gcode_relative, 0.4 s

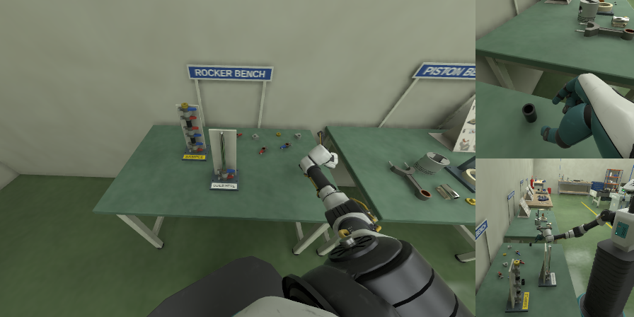R 419 -739 74, 50 -28 -82, -50 -87 -1, 26, tips 15 19 124, 16 75 125, 6 44 74, -10 41 66, -21 39 59. Base. Head -26 44. Camera 85 -46 702, 62 -32 -72, -44 -90 1

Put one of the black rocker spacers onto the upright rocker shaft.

G91 G1 X1.0 Y-0.2 Z-0.5 A0.0 B0.0 C0.0 S26.0
M100 (base) 13.0 -42.0 2.8
